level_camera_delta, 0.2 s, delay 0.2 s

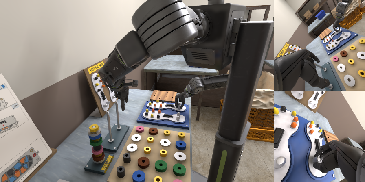R 259 530 943, 0 100 0, -60 0 80, 10, tips 12 26 104, 22 49 106, 5 48 105, -9 36 47, -18 35 43. L -63 334 631, 0 100 0, -14 0 -99, 38, tips 13 -5 104, 12 -73 105, 5 -36 63, -9 -33 55, -18 -33 50. Base. Camera 572, -1 40 92, 100 3 0

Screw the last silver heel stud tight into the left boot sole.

R499500497500518500490t508517494i496486494m500491496r500500500l500500500 L500500499500500500499t500501500i500499500m500500500r500500500l500500500 B500500500
